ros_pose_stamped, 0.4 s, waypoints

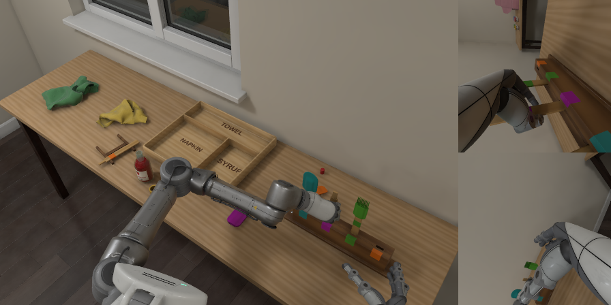R 463 -291 412, 69 72 -6, 67 -67 -32, 104, tips 9 -10 133, 25 112 135, 7 113 135, -11 113 131. L 735 -65 151, 76 0 -65, 0 100 0, 10, tips 15 -31 134, 17 -65 135, 7 -49 68, -11 -47 60. Base. Camera -75 -378 1285, 51 48 -72, 64 -77 -5
right_pose: {position: {x: 0.4626, y: -0.2910, z: 0.4118}, orientation: {x: -0.709, y: -0.172, z: -0.578, w: 0.365}}
right_gripper: {position: 0.1037}
right_thumb: {thumb_x: 0.0088, thumb_y: -0.0100, thumb_z: 0.1331}
right_index: {index_x: 0.0249, index_y: 0.1123, index_z: 0.1349}
right_middle: {middle_x: 0.0065, middle_y: 0.1127, middle_z: 0.1353}
right_ring: {ring_x: -0.0114, ring_y: 0.1131, ring_z: 0.1313}
left_pose: {position: {x: 0.7349, y: -0.0651, z: 0.1511}, orientation: {x: 0.001, y: 0.909, z: 0.002, w: 0.417}}
left_gripper: {position: 0.0101}
left_thumb: {thumb_x: 0.0153, thumb_y: -0.0308, thumb_z: 0.1338}
left_index: {index_x: 0.0168, index_y: -0.0652, index_z: 0.1351}
left_middle: {middle_x: 0.0070, middle_y: -0.0489, middle_z: 0.0676}
left_ring: {ring_x: -0.0108, ring_y: -0.0470, ring_z: 0.0601}
base: {forward: 0.0000, left: 0.0000, turn_left: 0.000}

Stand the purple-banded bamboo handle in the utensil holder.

right_pose: {position: {x: 0.4624, y: -0.2911, z: 0.4119}, orientation: {x: -0.709, y: -0.173, z: -0.579, w: 0.365}}
left_pose: {position: {x: 0.7349, y: -0.0658, z: 0.1263}, orientation: {x: -0.001, y: 0.908, z: -0.002, w: 0.419}}
left_gripper: {position: 0.0000}
left_thumb: {thumb_x: 0.0143, thumb_y: -0.0508, thumb_z: 0.1278}
left_index: {index_x: 0.0198, index_y: -0.0462, index_z: 0.1281}
left_middle: {middle_x: 0.0069, middle_y: -0.0486, middle_z: 0.0682}
left_ring: {ring_x: -0.0108, ring_y: -0.0471, ring_z: 0.0601}
base: {forward: 0.0001, left: 0.0001, turn_left: 0.000}
